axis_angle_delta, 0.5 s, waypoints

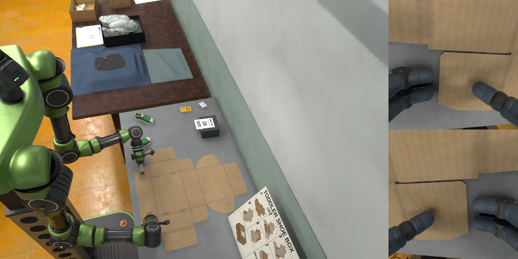R 349 -175 4, 0 16 -99, 0 -99 -16, 40, tips 0 -29 129, 12 28 131, -12 28 131. L 349 183 4, 0 -15 -99, 0 -99 15, 40, tips 0 29 129, 12 -28 131, -12 -28 131. Base. Camera 375 -738 1444, 18 61 -77, 97 -25 3

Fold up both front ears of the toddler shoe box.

right position: -0.1 1.2 0.0; rotation: 0.90 0.41 0.16 0.1; gripper: 4.0; thumb: 0.0 -0.1 0.0; index: 0.0 0.1 0.0; middle: 0.0 0.1 0.0
left position: 0.0 -1.3 0.0; rotation: -0.90 0.44 0.00 0.6; gripper: 4.1; thumb: 0.0 0.1 0.0; index: 0.0 0.0 0.0; middle: 0.0 -0.1 0.1
base: 0.0 0.0 0.0
